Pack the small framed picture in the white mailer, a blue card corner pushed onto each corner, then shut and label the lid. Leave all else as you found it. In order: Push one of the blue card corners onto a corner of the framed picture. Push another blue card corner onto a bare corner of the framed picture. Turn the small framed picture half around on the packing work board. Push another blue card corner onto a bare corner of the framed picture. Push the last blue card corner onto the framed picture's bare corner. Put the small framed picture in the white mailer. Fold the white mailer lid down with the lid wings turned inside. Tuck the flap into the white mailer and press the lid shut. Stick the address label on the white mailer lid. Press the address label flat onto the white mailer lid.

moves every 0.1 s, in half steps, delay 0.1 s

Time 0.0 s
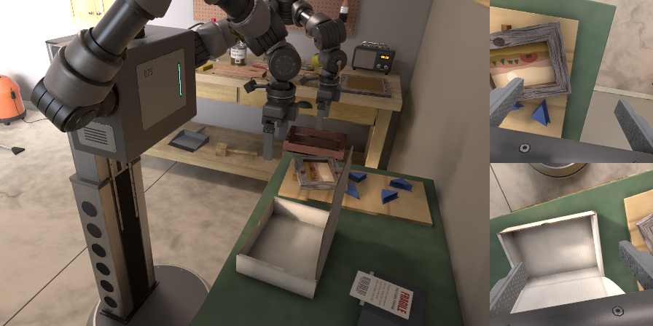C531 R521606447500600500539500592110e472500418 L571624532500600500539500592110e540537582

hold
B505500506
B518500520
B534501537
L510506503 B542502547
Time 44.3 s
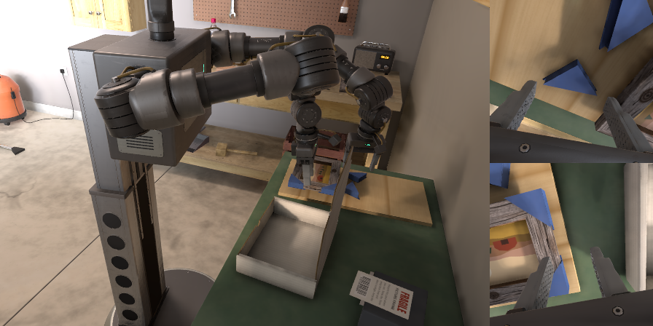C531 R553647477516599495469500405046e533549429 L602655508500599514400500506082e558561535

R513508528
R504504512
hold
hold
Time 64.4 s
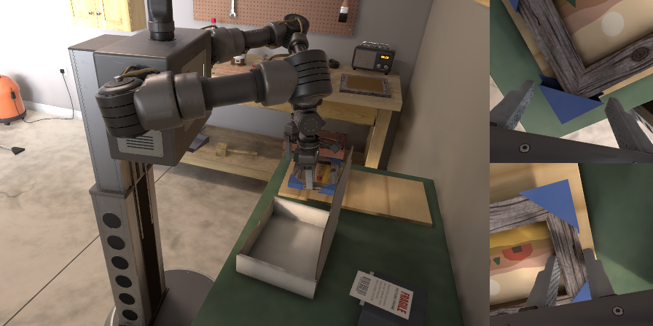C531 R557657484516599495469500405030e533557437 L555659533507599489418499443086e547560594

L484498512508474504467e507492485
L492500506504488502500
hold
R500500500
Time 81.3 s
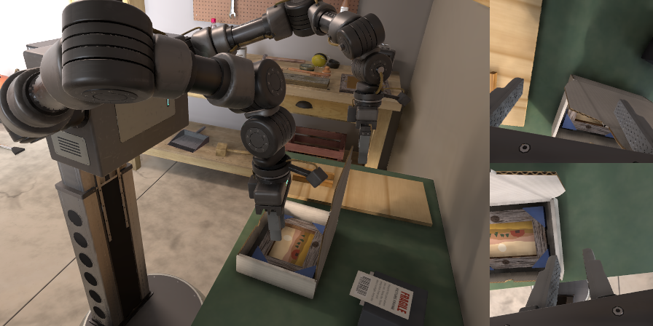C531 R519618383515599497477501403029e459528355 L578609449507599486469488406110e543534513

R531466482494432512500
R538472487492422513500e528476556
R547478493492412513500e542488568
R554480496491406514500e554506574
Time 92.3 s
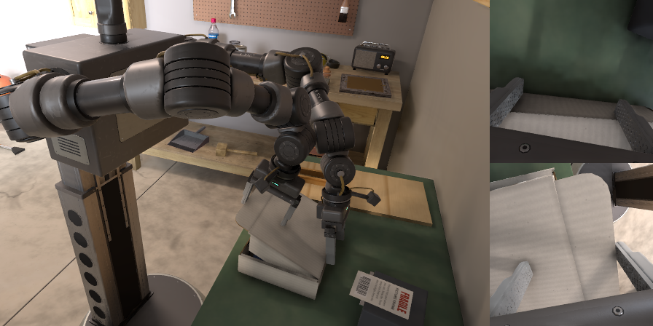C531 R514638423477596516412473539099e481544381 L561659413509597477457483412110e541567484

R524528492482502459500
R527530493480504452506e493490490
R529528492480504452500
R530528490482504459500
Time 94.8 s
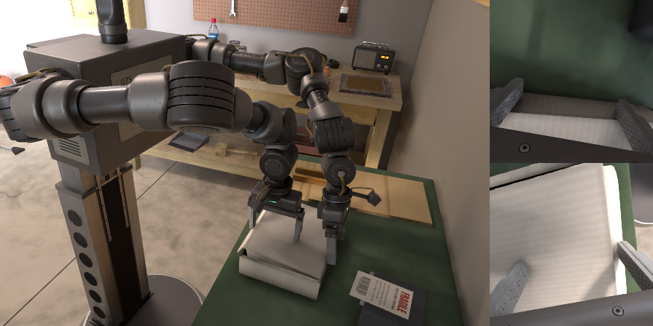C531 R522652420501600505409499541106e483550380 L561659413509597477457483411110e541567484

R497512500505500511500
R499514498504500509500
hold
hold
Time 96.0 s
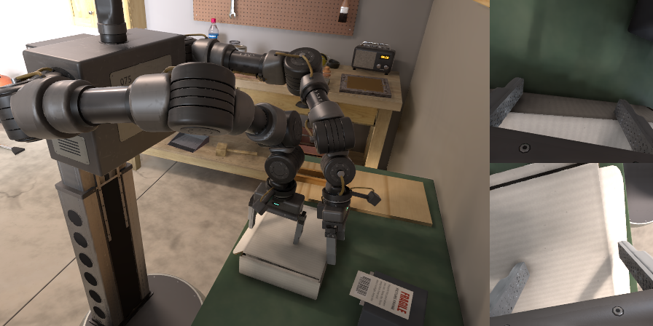C531 R521652420497600507409495541108e483551380 L561659413510597477457483411110e541567484

hold
hold
hold
R499530498
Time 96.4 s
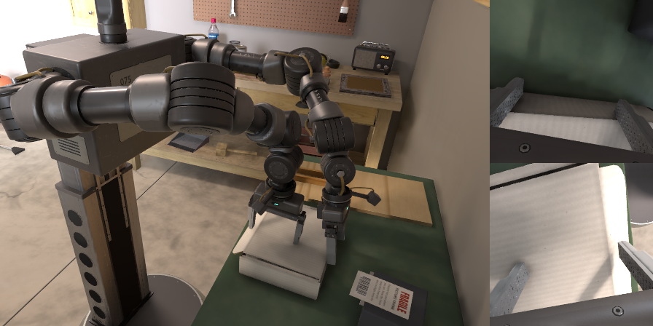C531 R521652420498600506409495541108e483551380 L561659413510597477457483411110e541567484

R499532498
R499536498
R499538498
hold
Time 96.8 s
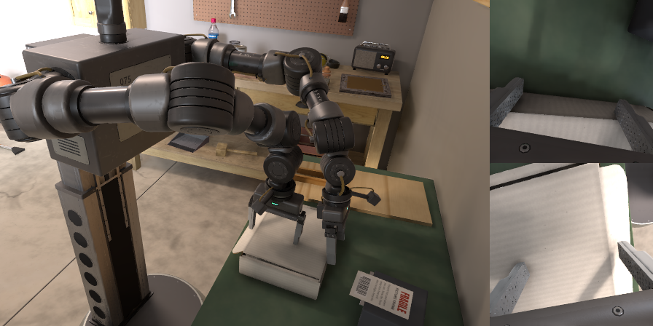C531 R521653420498600506409496541107e483551380 L561659413510597477457483411110e541567484

hold
hold
hold
hold
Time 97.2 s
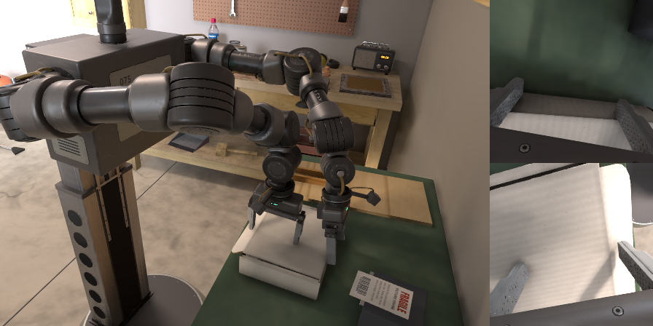C531 R521653420499600505409497541107e483551380 L561659413510597477457483411110e541567484

hold
hold
hold
hold
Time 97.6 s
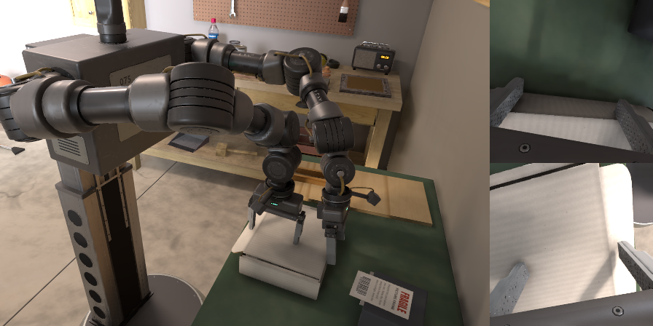C531 R521653420499600505409497541107e483551380 L561659413510597477457483411110e541567484

R499536498508498514500
hold
hold
hold
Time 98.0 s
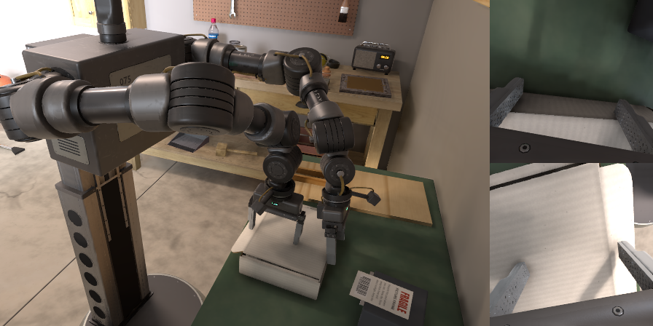C531 R521653420499600505409497541107e483551381 L561659413510597477457483411110e541567484

hold
hold
hold
hold
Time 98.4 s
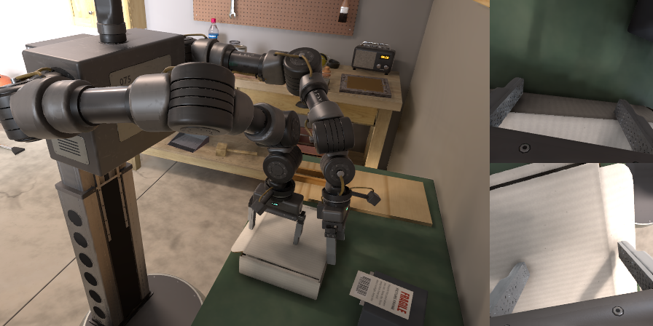C531 R521653420499600505409497541107e483551381 L561659413510597477457483411110e541567484

hold
R499522498509498513500
R497508500512498513500
R497496500
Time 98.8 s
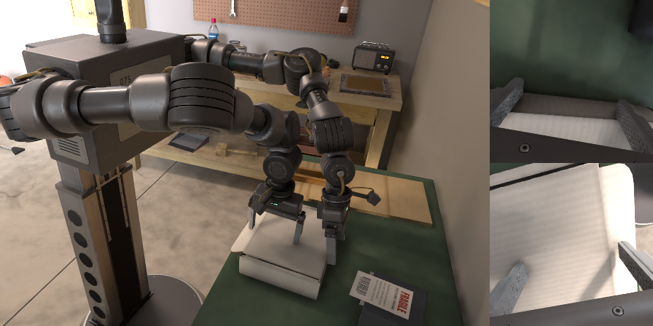C531 R521653420498600506409496541108e483551380 L561659413510597477457483411110e541567484

R494486502509500513500
R479480508508500514500
R460476517507500513500
R452478520505500511500
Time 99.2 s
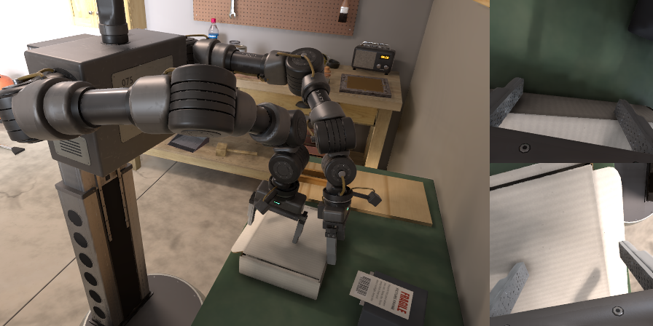C531 R520650421491599511409487540110e483550379 L561659413509597477457483411110e541567484

R457478519505500511500
R472478513
R489478505e494480499
R500480500
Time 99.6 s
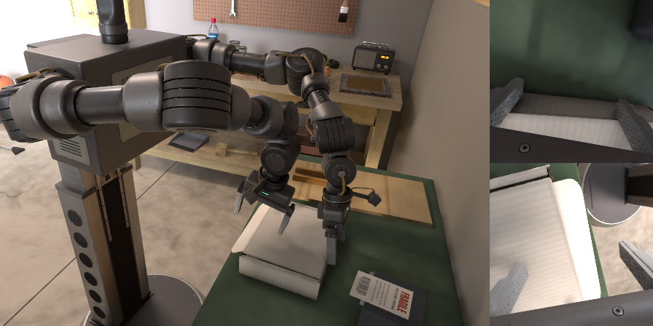C531 R511645424484598515411480540110e481548376 L561659413509597477457483411110e541567484

R503482500
R504482499499500498500
R504482499
R502490499499500498500
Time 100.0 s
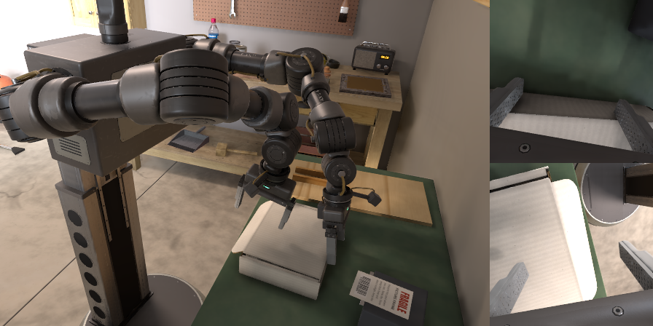C531 R512641424484598514410480540110e480544377 L561659413509597477457483411110e541567484

hold
R500500500
hold
R498502501499500496500
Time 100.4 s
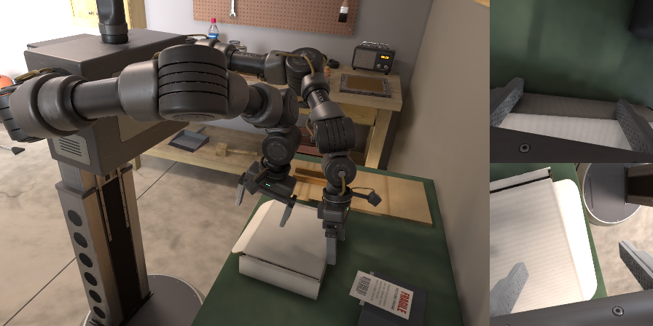C531 R512639424485598514410481540110e480543377 L561659413509597477457483411110e541567484

R491512504487500475500
R483520507476500453500
R483524507473500443500e504484522
R486528505473500443500e516492550
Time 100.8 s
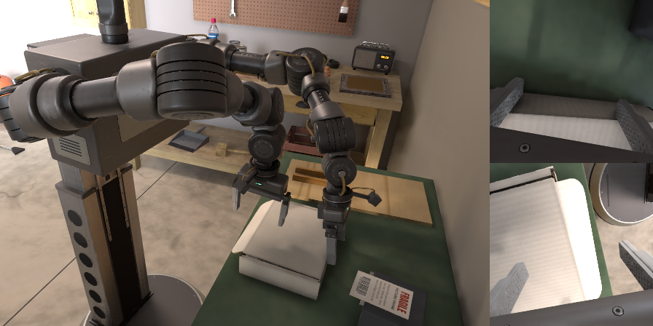C531 R511642424502600505409500541110e479542376 L561659413509597477457483411110e541567485

R495538504473500446500e532514578
R504546499474500447500e541548591
R512542496477500455500e539568588
R514534495482500461500
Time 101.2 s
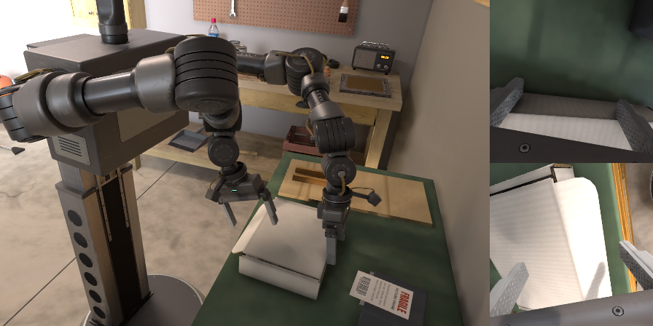C531 R510650425541590486418543537110e485545390 L561659413509597477457483411110e541567484

R515516494488500474500
R517500493494500485500
R517494493496500491500
R511492495496500495500
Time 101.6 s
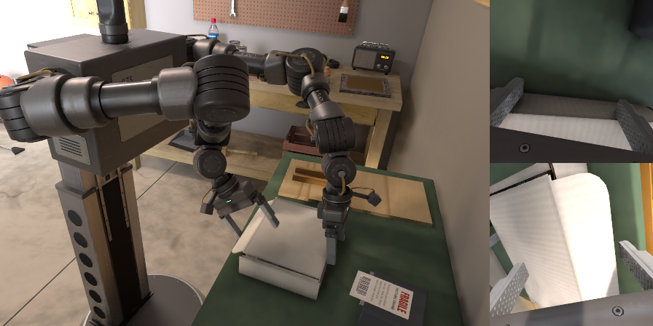C531 R513654424559578479428562532110e489553402 L561659413509597477457483412110e541567484

R506484498
R503476498
R503470498502500503500
R505466496504502509500
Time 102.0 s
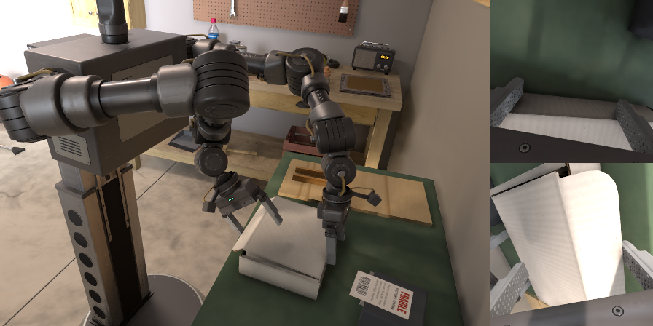C531 R514651423560577478430564531110e489551403 L561659413509597477457483412110e541567484

R505464496505502514500
R505464496507500517500
R508462497510500517500
R509460496510500517500
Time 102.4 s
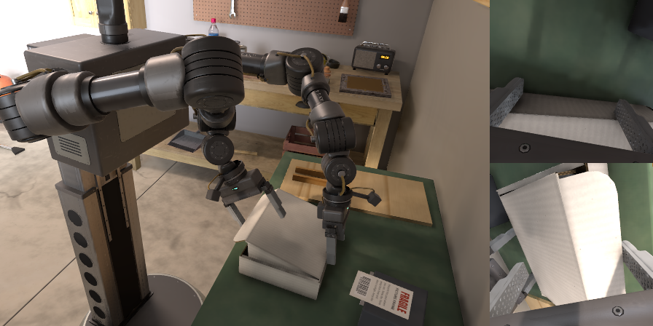C531 R515644423552583480424556533110e485544394 L561659413509597477457482412110e541567484

R509466496510498517500
R509478496511498519500
R506492498514498522500
R503504500514500527497
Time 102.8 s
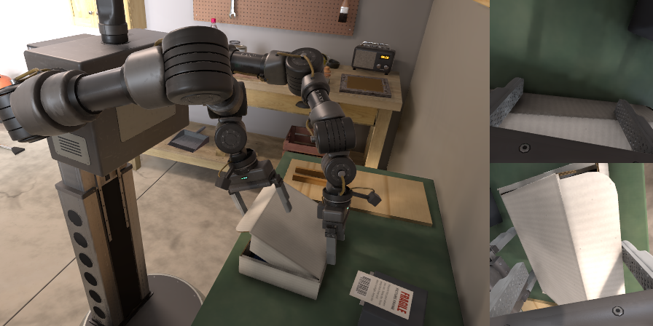C531 R517637422541590487417543536110e480539382 L561659413509597477457482412110e541567485

R497512502514500529500e495512476
R491516504515500531496
R484518509515500534500
R481516509515500534500
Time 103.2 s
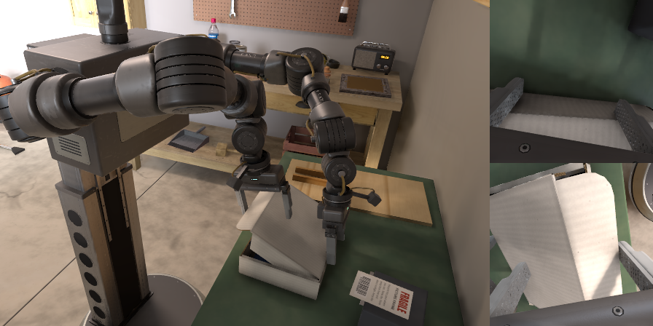C531 R516639422520598497410520539104e479541376 L561659413509597477457482412110e541567485

R487510507511500522500
hold
R497502502
hold
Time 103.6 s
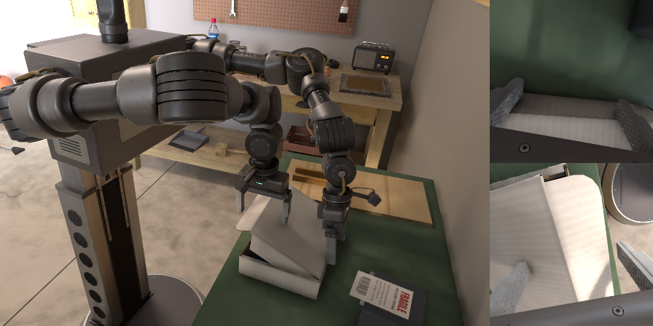C531 R514641423505600504409503541105e479545375 L561659413509597477457482412110e541567485

R498502501500500500491
R500504500498500497500
R505508496497498492500
R511510495497498492500
R515512494497500492500
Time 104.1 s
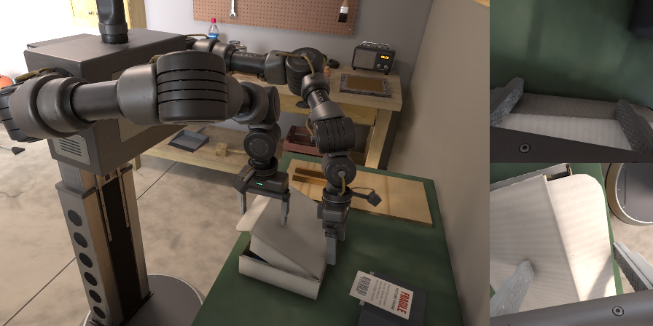C531 R515642423508600502409506540095e480545375 L561659413509597477457482412110e541567485

R519514491495500489500
R523520491491500481500
R526524488492500479500
R526524488493500480500
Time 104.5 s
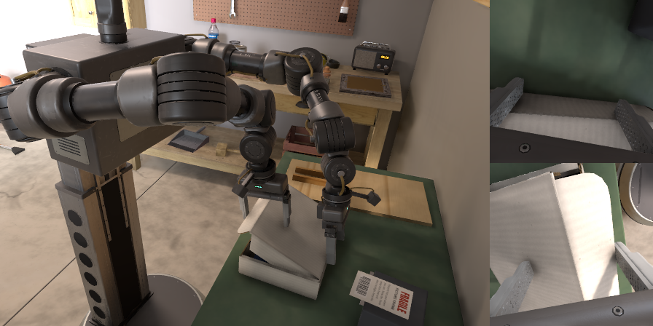C531 R517644422517599498410516540096e480546376 L561659413509597476457483411110e541567484

R526520488496500488500
R523518491496500495500e505510506
R525516490500500500500e504508505
R525512490502500503500
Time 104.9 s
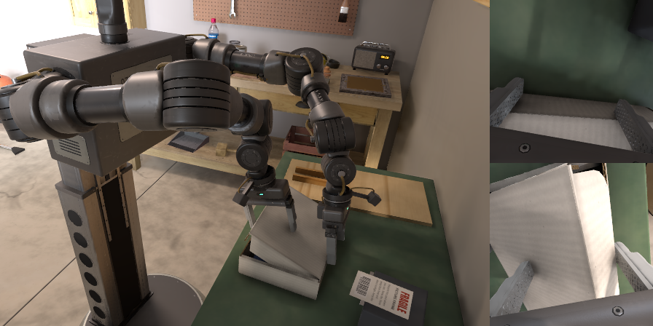C531 R521647420527596494412527539096e481548377 L561659413509597477457483411110e541567484

R519510491
hold
hold
R504508499504500509500
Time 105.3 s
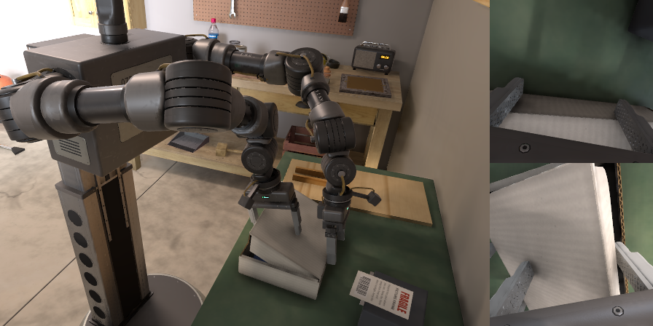C531 R524648419526596494412526539096e482549377 L561659413509597477457483411110e541567484

R504512499508500514500
R504516499510500517500
R502522499511500522500
R498526501512500523500
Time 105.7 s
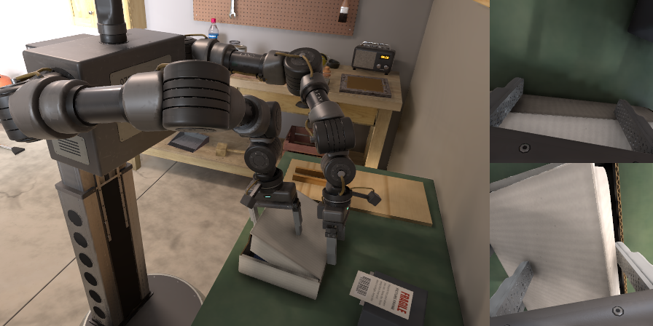C531 R524648419522597495411522539097e482549377 L561659413510597476457483411110e541567484

R498528501512500523500
hold
hold
R504514499507500510500
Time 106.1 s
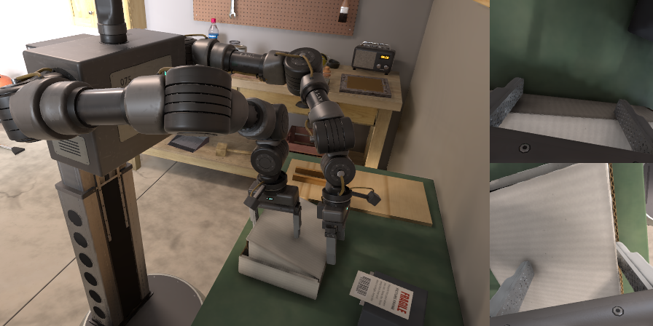C531 R523650419514599499409513540096e482551377 L561659413510597476457483411110e541567484

hold
hold
R502520499
R502526499505500511503
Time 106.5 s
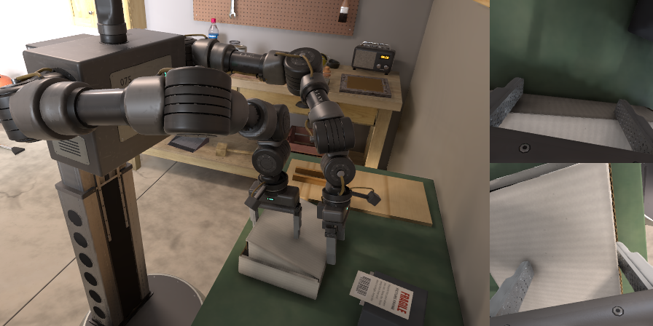C531 R523650419513599499409512540096e482551377 L561659413510597476457483411110e541567484

R502526499509500516500
R502522499511500519509
R502520499512500523500
R497516502513498525507
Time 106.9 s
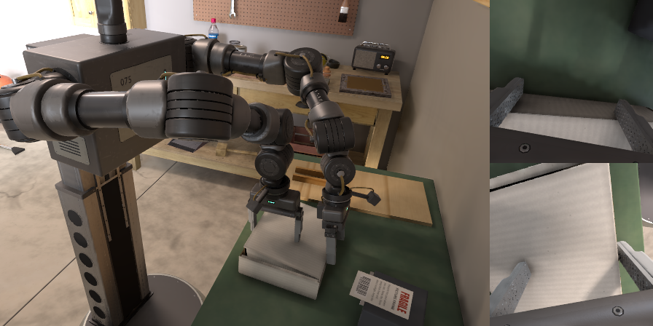C531 R522652419507600502409505541104e483554377 L561659413509597477457483411110e541567484

R497514502511498522500
R497514502509500516500
R495516504507500513500
R494520502505498511500
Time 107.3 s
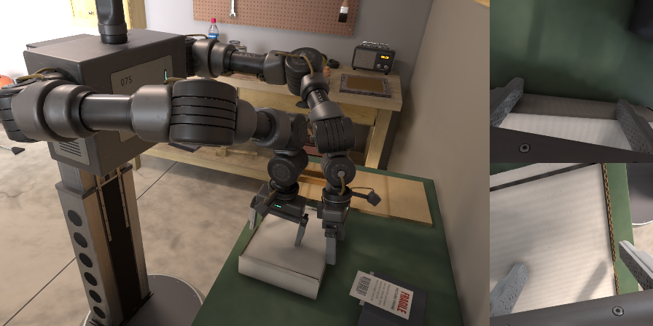C531 R522653419495600508409492541109e483556378 L561659413509597477457483411110e541567484

hold
hold
R494512502 L498496501
R496500501 L500484500
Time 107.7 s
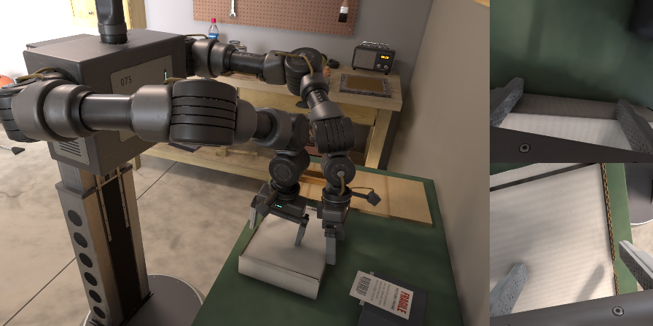C531 R522653419494599508409491540109e484556379 L561659413509597477457483411110e541567484

R499478498503500508500 L499454506
R507456490499502498460 L499430516
R535450463488504479460e487452492 L497428534502500503500
R562460435476506463460e486454491 L497442554505500506460
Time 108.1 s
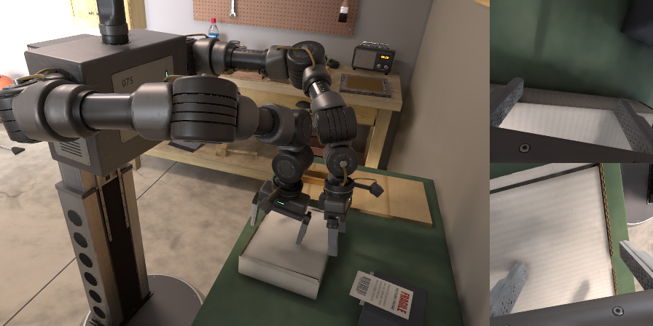C531 R523648418493599508409490541110e483553378 L561651415509597477457483412110e542561487

R580472417469506451500e486466488 L498458576505500511460
R590480410467508445466e488480487 L501472593507500513460
R594484405466508443500e492494486 L501478603508500514460e518470579
R590486410468508442500e497508490 L499478604511498515460
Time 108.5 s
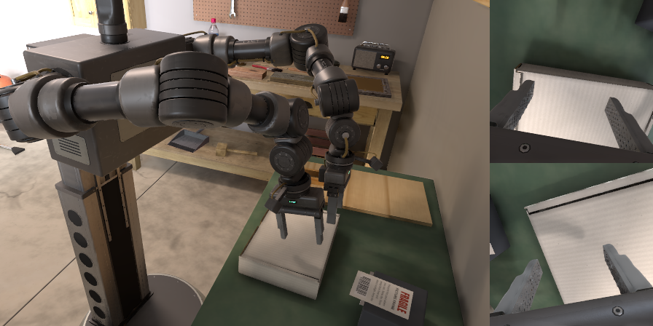C531 R539642402525596488414528543070e480545376 L561641430503598480458483411079e546553501

R583490413470506445500e502524489 L499476604511498515460
R569494425475504452500e502544479 L498478600509500513460
R550496444481504464500e502544479 L501478593507500513464
R531498465488504477500e500536483 L501482583507500513500
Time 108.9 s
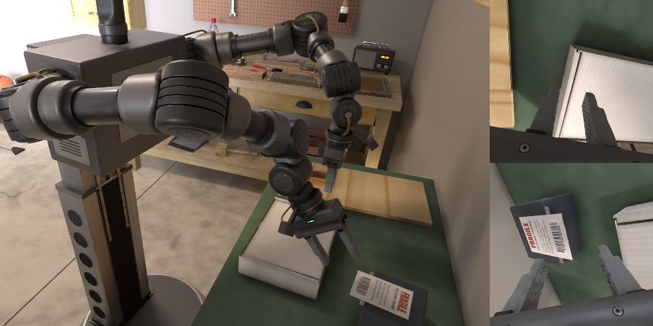C531 R556639384557576468434565537062e480550373 L561636451493599487460485410021e548548517

R515498487493502487500e500524490 L498486558506500508500
Re499510496 L497492537505500506500
L499496516502500503500
hold
